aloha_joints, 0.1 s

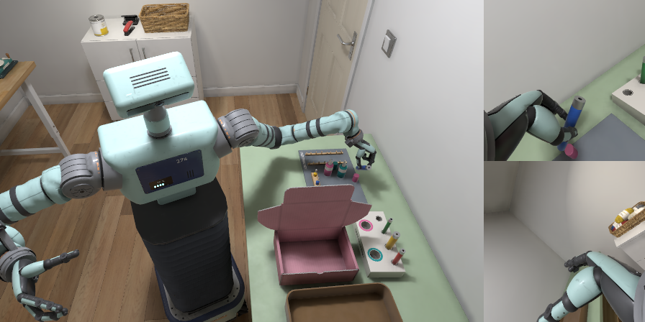R joints -1 79 32 136 85 -26 120, 413 -243 1268, 29 95 10, 96 -29 -2, 81, tips 13 -10 103, 18 89 104, 3 90 105. L joints -21 35 69 107 80 -100 58, 179 686 931, 28 -15 -95, -39 -92 3, 6, tips 13 -26 104, 13 -52 105, 5 -38 53. Torso joints 248. Base. Camera 751 -40 1804, -65 26 -72, 39 92 -2
[-0.373, 0.613, 1.209, 1.866, 1.388, -1.746, 1.021, 0.07, 0.013, -0.026, 0.104, 0.013, -0.052, 0.105, 0.005, -0.038, 0.053, -0.016, 1.378, 0.559, 2.369, 1.481, -0.448, 2.102, 1.00, 0.013, -0.010, 0.103, 0.018, 0.089, 0.104, 0.003, 0.090, 0.105, 0.248, 0.000, 0.000, 0.000]

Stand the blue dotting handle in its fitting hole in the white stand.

[-0.312, 0.608, 1.202, 1.849, 1.432, -1.689, 1.047, 0.00, 0.014, -0.037, 0.102, 0.015, -0.042, 0.102, 0.005, -0.038, 0.053, -0.016, 1.379, 0.561, 2.368, 1.482, -0.449, 2.103, 1.00, 0.013, -0.010, 0.103, 0.018, 0.089, 0.104, 0.003, 0.090, 0.105, 0.248, 0.000, 0.000, 0.000]
